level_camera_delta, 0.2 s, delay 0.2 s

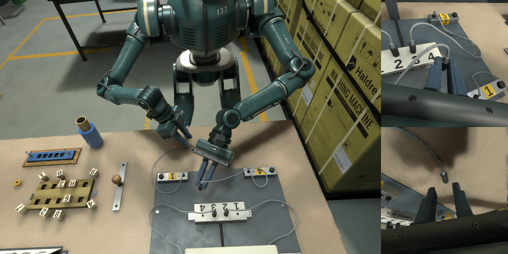R -69 634 482, 47 87 -15, 32 -1 95, 27. L -20 609 299, -43 50 -75, -88 -3 48, 11. Base. Camera 1493, -7 76 65, 100 9 0

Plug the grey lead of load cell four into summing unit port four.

R500500500500500500500 L502505463501500499489 B500500500
